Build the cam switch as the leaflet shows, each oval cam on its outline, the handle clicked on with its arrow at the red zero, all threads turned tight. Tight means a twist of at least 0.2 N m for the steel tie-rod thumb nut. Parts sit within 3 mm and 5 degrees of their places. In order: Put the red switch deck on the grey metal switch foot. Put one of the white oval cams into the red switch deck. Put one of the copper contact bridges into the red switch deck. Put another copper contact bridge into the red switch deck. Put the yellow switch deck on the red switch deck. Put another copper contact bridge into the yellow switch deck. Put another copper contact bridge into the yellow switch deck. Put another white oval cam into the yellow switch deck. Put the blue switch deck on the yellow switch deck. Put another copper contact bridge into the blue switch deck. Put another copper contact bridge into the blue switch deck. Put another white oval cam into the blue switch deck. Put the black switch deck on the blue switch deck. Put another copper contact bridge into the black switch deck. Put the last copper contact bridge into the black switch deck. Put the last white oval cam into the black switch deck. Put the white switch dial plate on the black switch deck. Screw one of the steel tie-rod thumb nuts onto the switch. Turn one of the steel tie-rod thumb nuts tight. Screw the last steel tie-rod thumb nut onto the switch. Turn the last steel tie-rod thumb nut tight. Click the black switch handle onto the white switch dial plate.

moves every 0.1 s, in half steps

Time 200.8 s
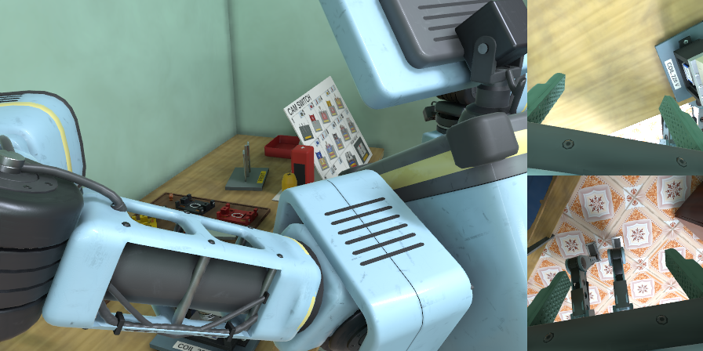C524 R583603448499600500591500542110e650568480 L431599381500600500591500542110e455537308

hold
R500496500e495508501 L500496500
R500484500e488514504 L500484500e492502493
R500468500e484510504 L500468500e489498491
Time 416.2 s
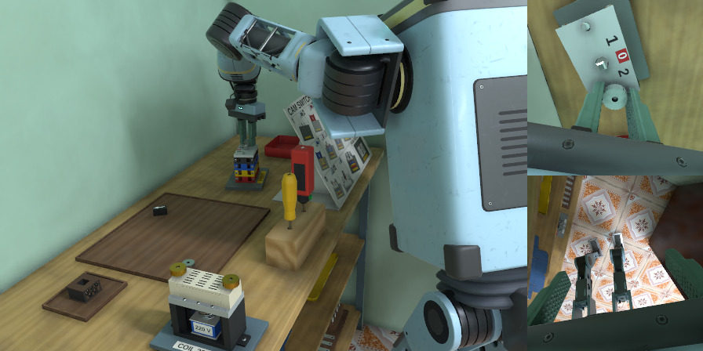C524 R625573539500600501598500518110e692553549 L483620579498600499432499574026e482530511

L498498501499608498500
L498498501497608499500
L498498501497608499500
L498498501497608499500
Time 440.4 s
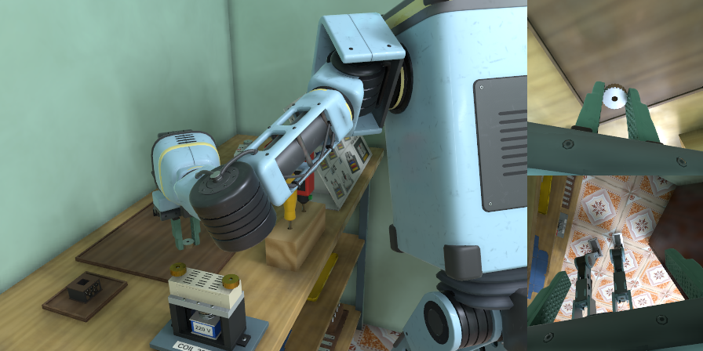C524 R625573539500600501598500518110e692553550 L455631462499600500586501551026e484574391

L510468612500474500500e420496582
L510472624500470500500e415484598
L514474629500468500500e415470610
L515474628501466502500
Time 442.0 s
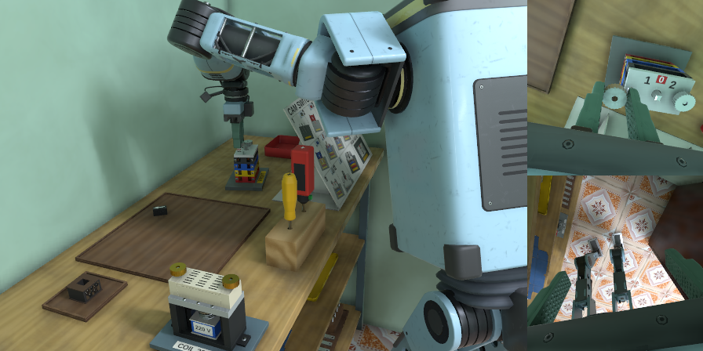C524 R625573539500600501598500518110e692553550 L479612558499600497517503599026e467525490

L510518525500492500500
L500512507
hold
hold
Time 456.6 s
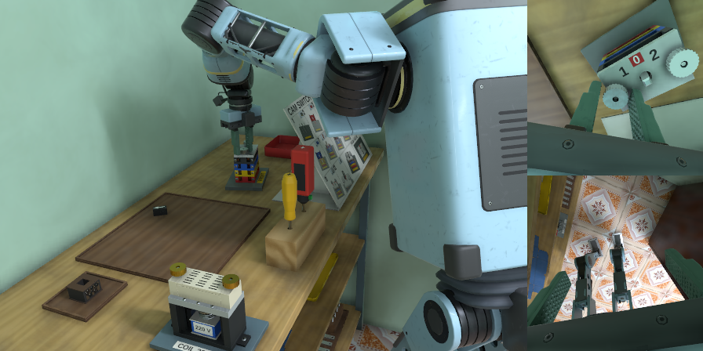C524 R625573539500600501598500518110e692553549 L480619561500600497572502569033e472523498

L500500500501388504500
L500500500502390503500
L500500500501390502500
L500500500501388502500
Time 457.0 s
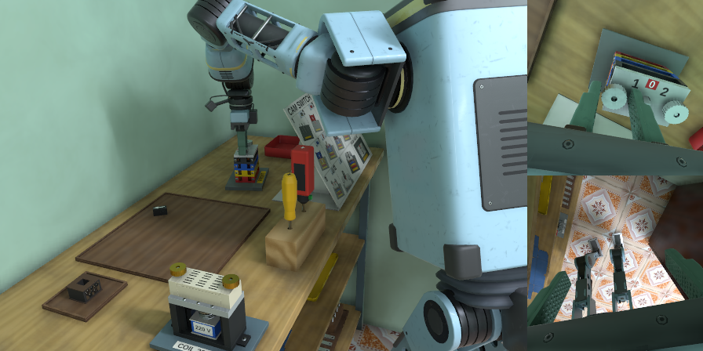C524 R625573539500600501598500518110e692553549 L480619561499600498497502600033e476519500

L500500500501388502500e526476516
L501500502501388502500
L500500500499396503490
L500498500501436502500
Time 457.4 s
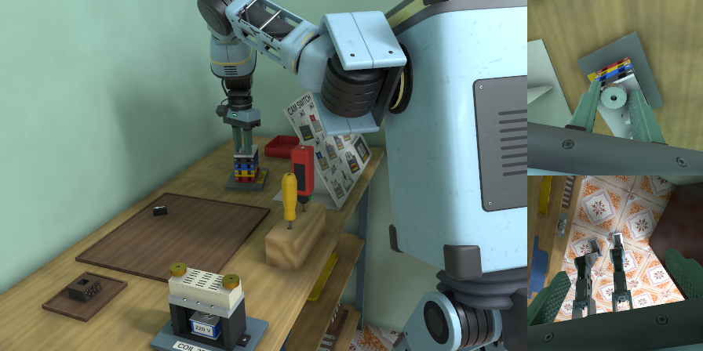C524 R625573539500600501598500518110e692553550 L480619561500600497425501566029e481515504

L500500500501476502500
hold
hold
L498500501500502500500
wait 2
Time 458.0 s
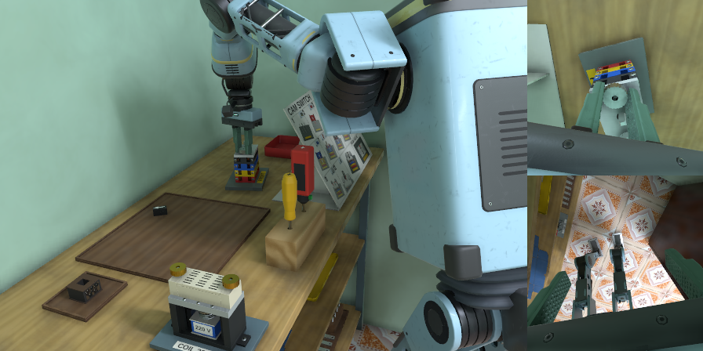C524 R625573539500600501598500518110e692553550 L480619561500600498418501558026e482514504

L498500501500544500500e468526481
L498500501499588498500e438556463
L498500501501604497500e441560463
L498500501501604497500
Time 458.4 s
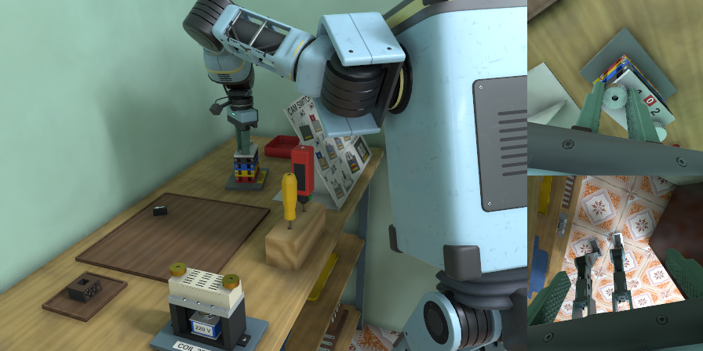C524 R625573539500600501598500518110e692553550 L480619561499600498465502594026e473522498

L498500501499604498500
L498500501498606497500
L498500501498606497500
L498500501499606498500
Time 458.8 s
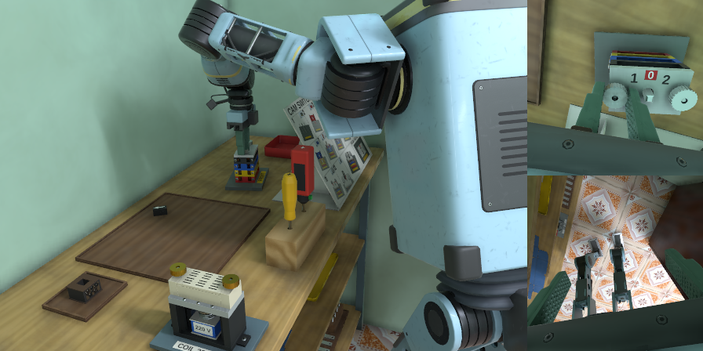C524 R625573539500600501598500518110e692553550 L480619561499600497541503591026e470526496

L497500499501604497500
L497500499499604496500
L497500499499604498500
L498500501499604498500
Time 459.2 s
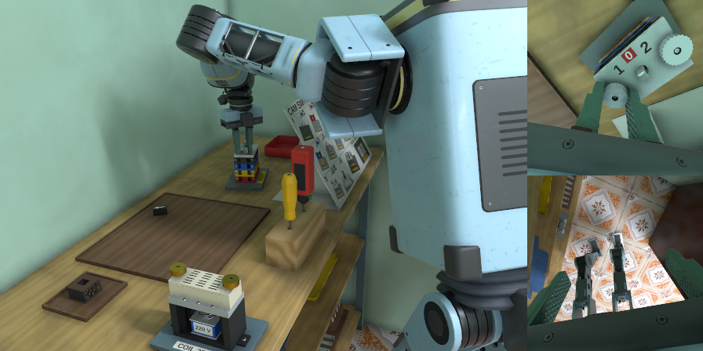C524 R625573539500600501598500518110e692553550 L480619561500600498593501537026e468529495

L497500499499606498500
L497500499499606498500
L497500499499604498500
L497502499499604498500
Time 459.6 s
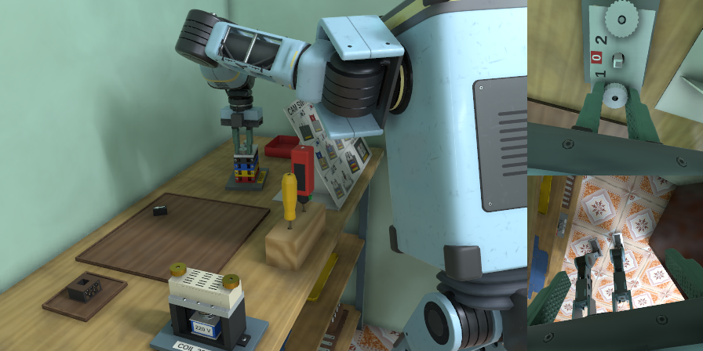C524 R625573539500600501598500518110e692553550 L480619561499600498592500461026e468531494

L497502499501606497500
L497502499499606496500
L497502499498604497500
L497502499499604498500
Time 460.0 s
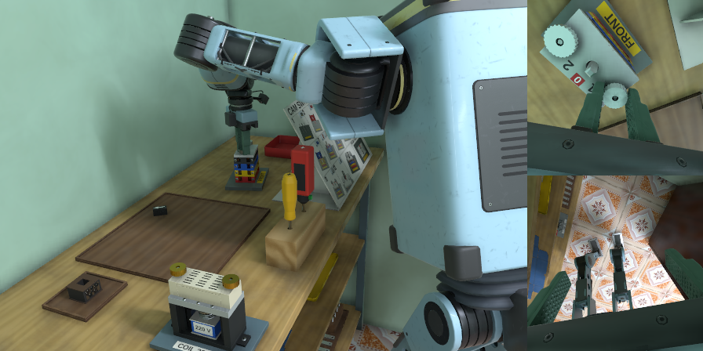C524 R625573539500600501598500518110e692553550 L481619561500600498538498408026e467533494

L497502499499606498500
L497502499499604498500
L497502499499606498500
L497502499499604498500
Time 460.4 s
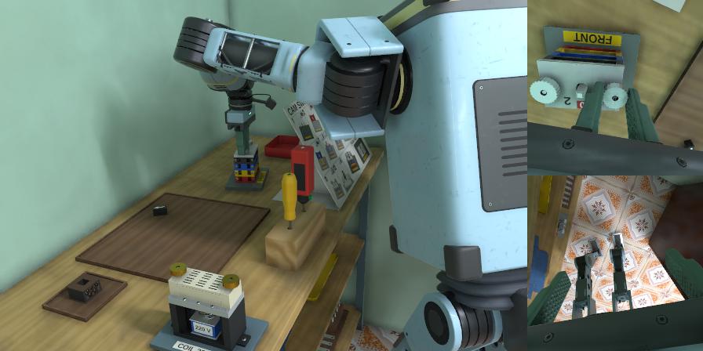C524 R625573539500600501598500518110e692553550 L481620561499600498463498407026e466534493

L497502499499604498500
L497502499499606498500e503494501
L497502499499606498500
L497502499499598498500
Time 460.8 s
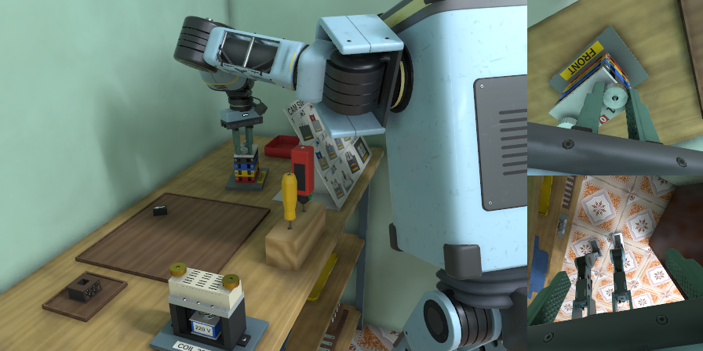C524 R625573539500600501598500518110e692552549 L480620561499600498409499459026e466534493

L497502499499562498500
L497502499499524498500
hold
hold
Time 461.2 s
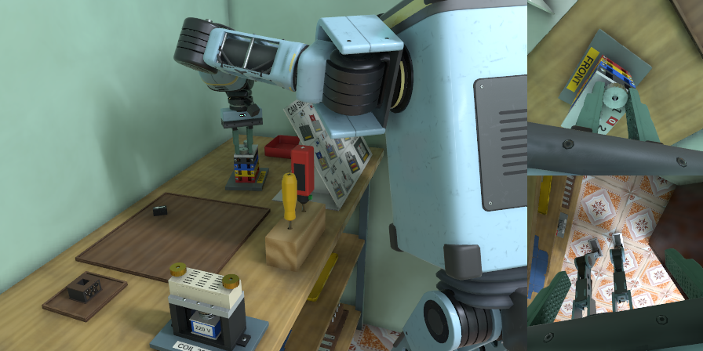C524 R625573539500600501598500518110e692553549 L480620561500600498403499477026e466534493

L497502499500500500507
hold
hold
L500500500
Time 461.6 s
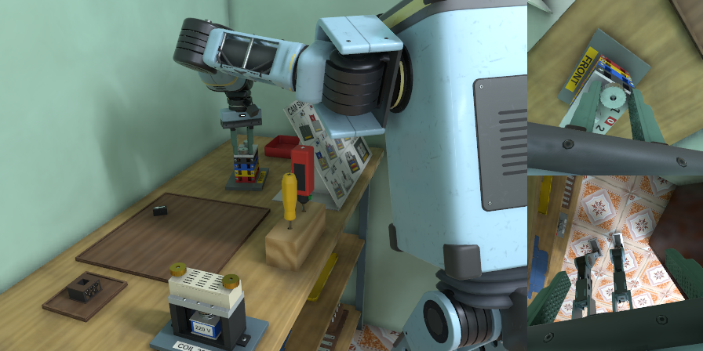C524 R625573539500600501598500518110e692553549 L480620561500600498403499477033e466534493

L500500500500492500500
L501500502501454502500
L501500502499412503500
L500500500499392503500
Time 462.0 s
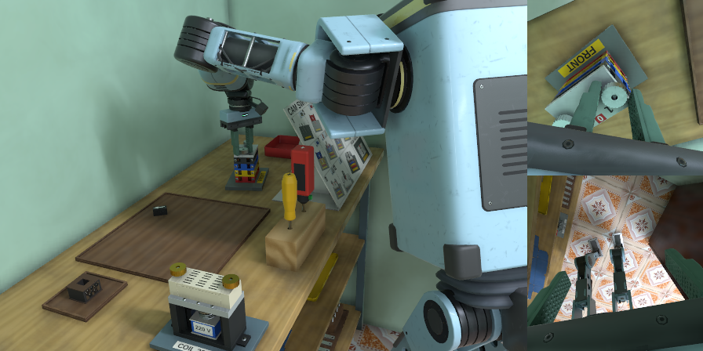C524 R625573539500600501598500518110e692553549 L480620561500600497422498437033e467533494

L500498500501390502500
L502500499501390502500
L500500500499388503500
L500500500499388503500e503496505
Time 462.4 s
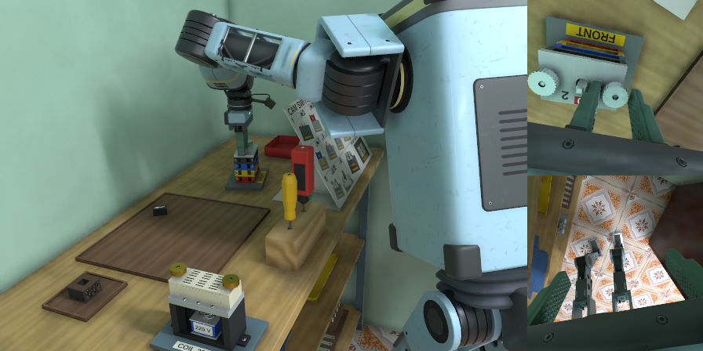C524 R625573539500600501598500518110e692553549 L480620561500600498493497400033e468531494

L500500500501388504500
L499500498499388503500
L500498500501388502500
L500500500502388503500
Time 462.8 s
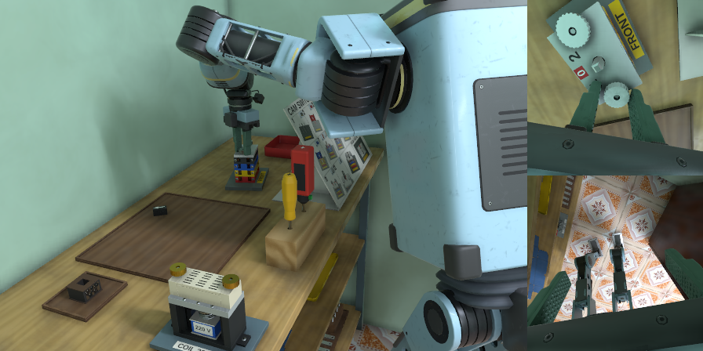C524 R625573539500600501598500518110e692553549 L480620561500600498570499429033e468529495

L500500500499390503500
L501500502499388503500
L501500502501388502500
L500500500501388502500
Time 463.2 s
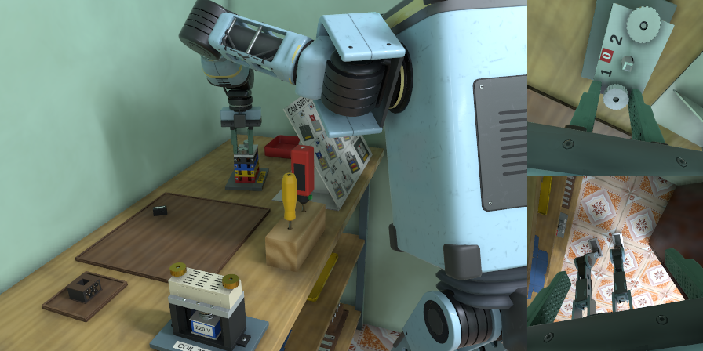C524 R625573539500600501598500518110e692553549 L480620561500600497600500504033e470526497

L499500498501388502500
L500500500501388504500
L500500500499388503500
L501498502501388502500
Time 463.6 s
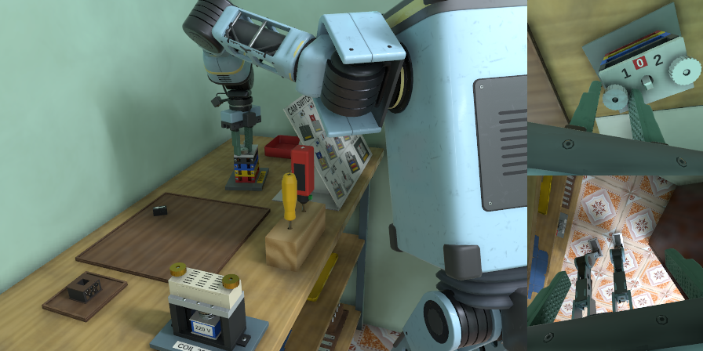C524 R625573539500600501598500518110e692553549 L480620561500600497564502577033e473523498

L500500500501390502500
L502500499501390502500
L500500500499388503500
L500500500499388503500
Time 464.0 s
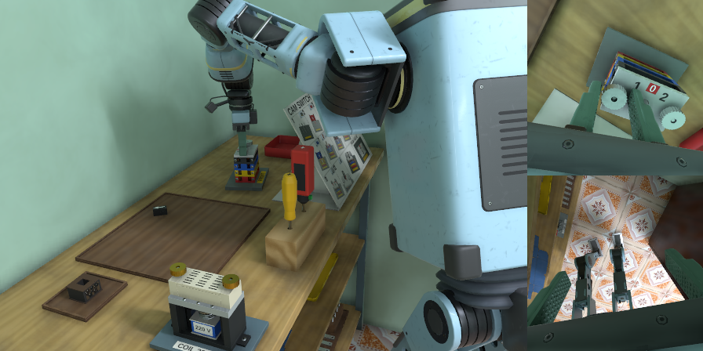C524 R625573539500600501598500518110e692553549 L480620561500600497487503599033e476519500

L500500500501388504500
L501500502502388503500
L501500502501398502490
L500500500501436502500
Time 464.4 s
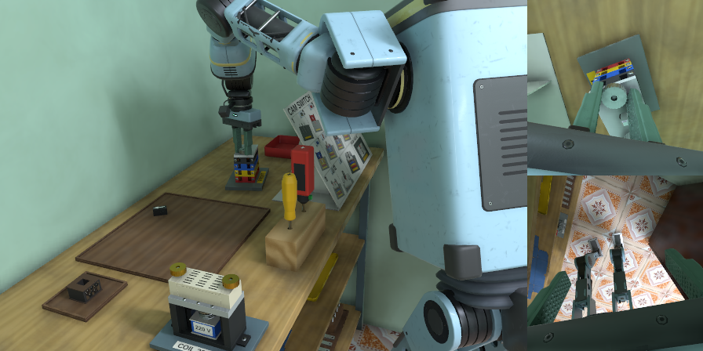C524 R625573539500600501598500518110e692553549 L480620561500600497421502562026e480516503

L500500500501476502500
L498500501500496500500
hold
hold
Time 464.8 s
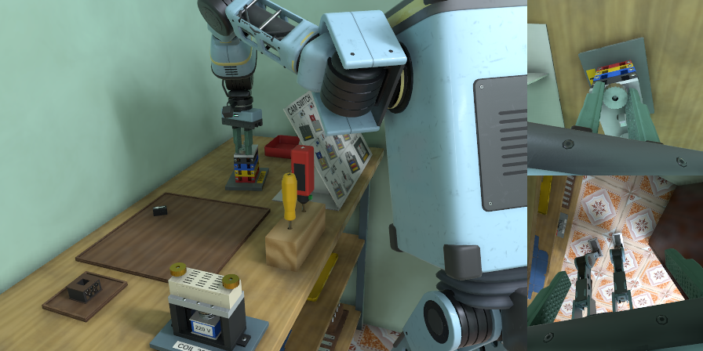C524 R625573539500600501598500518110e692553549 L480620561500600497418501558026e481515503

L498500501500544500500e471524483
L498500501499588498500e448548468
L497500499501604497500
L497500499499604496500
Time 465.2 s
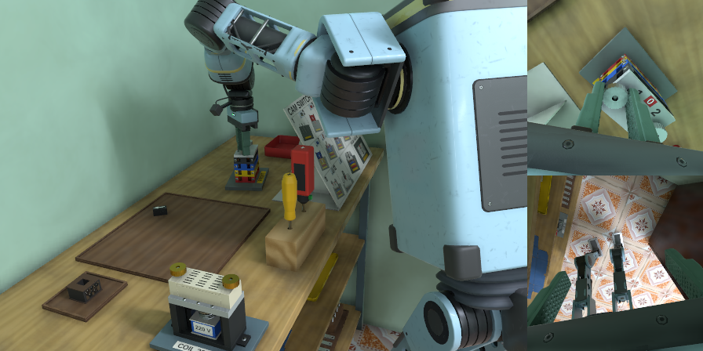C524 R625573539500600501598500518110e692553550 L480620561499600498465502594026e474522499

L497500499498606497500
L497500502499606498500
L497500502499606498500
L497500502499606498500
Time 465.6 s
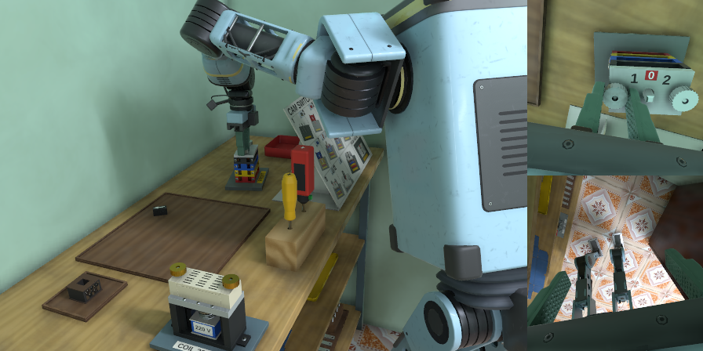C524 R625573539500600501598500518110e692553550 L480620561499600498542502591026e471525497

L497500499498606497500
L497500499499604498500
L498500501501604497500
L498500501501606497500
